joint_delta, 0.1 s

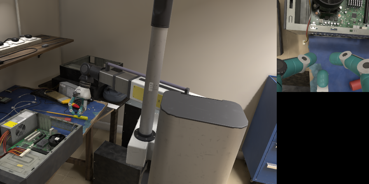R joints -68 77 79 21 -91 9, 192 579 144, -35 12 -93, 51 86 -8, 23, tips 0 -19 147, 17 10 147, -17 9 146. Torso joints 653. Camera -785 93 784, 90 15 -41, 21 -97 10

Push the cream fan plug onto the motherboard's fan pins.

R500500500499500500501t500501499i500500500m500500500 T472
